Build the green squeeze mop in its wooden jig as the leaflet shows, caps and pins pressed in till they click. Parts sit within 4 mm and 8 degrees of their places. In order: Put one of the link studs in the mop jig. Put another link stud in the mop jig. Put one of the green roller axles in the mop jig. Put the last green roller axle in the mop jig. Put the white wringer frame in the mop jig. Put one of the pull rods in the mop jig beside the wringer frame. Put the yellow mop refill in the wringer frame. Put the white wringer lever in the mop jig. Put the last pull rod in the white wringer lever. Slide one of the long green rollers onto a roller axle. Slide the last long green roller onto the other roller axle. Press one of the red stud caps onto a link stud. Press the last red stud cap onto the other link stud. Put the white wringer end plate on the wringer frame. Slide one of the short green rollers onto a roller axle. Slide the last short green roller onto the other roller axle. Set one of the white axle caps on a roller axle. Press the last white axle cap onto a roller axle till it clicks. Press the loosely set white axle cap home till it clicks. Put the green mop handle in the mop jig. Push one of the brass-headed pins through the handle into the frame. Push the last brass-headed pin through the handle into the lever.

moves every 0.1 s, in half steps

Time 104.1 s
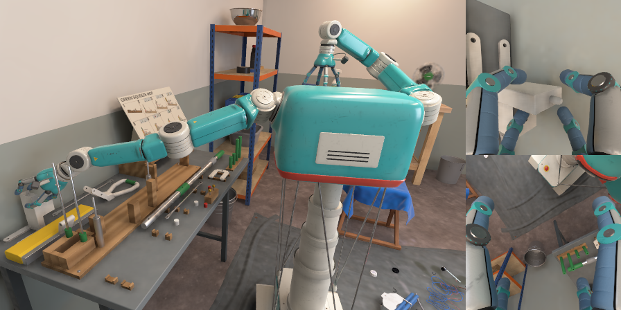C522 R596534543500600500400500509126t500427623i572500623m500572623r428500623e660514547 L346617429420559488456428446053t500533624i534500624m500467623r467500624e458570446

L494500497
hold
Lt500496500i497500500m500503500r503500500
L494504497t500494500i494500500m500505500r506500500
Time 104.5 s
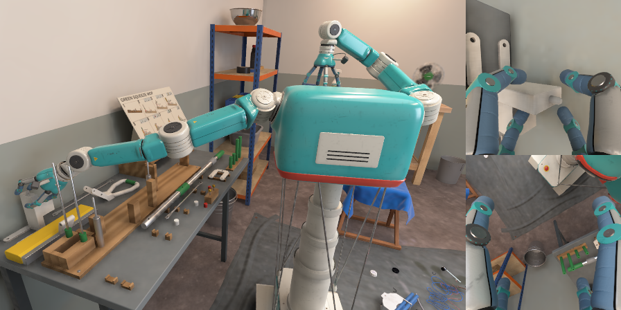C522 R596534543500600500400500509126t500427623i572500623m500572623r428500623e660514547 L346617429420559488456428446053t500533624i533500624m500467623r467500624e458570446

L495510495t500494500m500505500
L495512495t500494500i494500500m500505500r506500500
L495514495t500494500i494500500m500505500r506500500
Lt500494500i494500500m500505500r506500500
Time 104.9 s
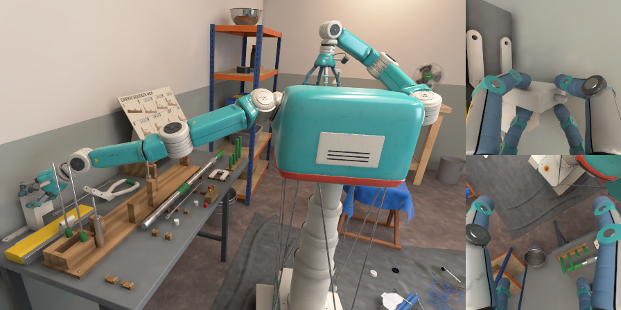C522 R597534543500600500400500509126t500427623i572500623m500572623r428500623e660514547 L346619430420559488456429446036t500525624i527500624m500475623r474500624e458571448

Lt500494500i497500500m500504501r506500500
Lt500500499i500500499m500499500r506500499
R498498498 Lt500496498i495500498m500502499r504500498
Lt500487494i482500493m500515493r516500493
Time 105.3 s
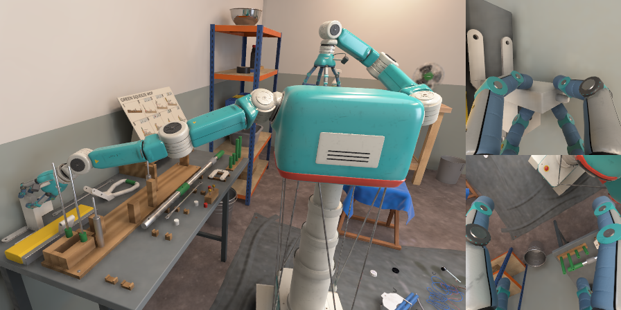C522 R597535543500600500400500509126t500427623i572500623m500572623r428500623e660514547 L346619430420559488456429446033t500524624i525500623m500478623r478500624e457571448

Lt500478490i472500486m500525487r526500486
Lt500475486i468500481m500530481r531500481
Lt500477487i471500482m500531481
Li472500484
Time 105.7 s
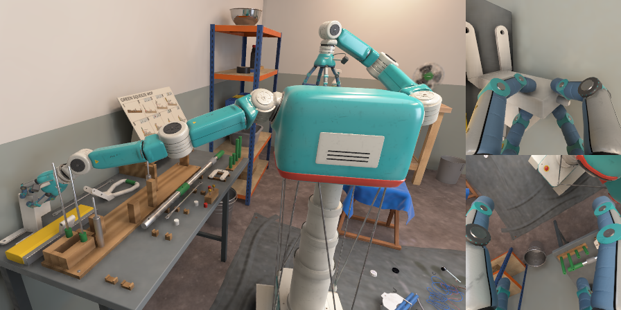C522 R597535543500600500400500509126t500427623i572500623m500572623r428500623e660514547 L346619430420559488456429446028t500520622i520500621m500479622r480500623e457571448

Li473500485
Lt500479489
L495486493
L497462493
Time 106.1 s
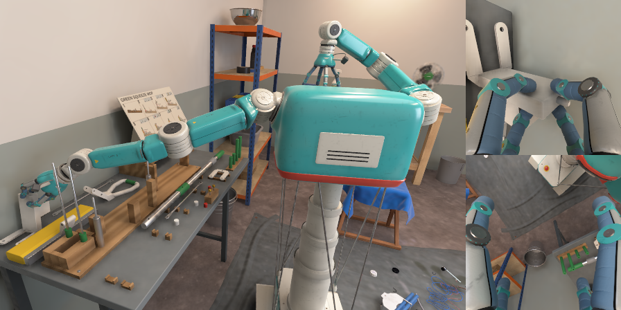C522 R596535543500600500400500509126t500427623i572500623m500572623r428500623e660514547 L346618429420559488456429446026t500520622i520500622m500480622r480500623e458571447

L496432497500502500500
L499412496502504500500
L503402496502504498500e513460462
L505398495504506499500e516474468
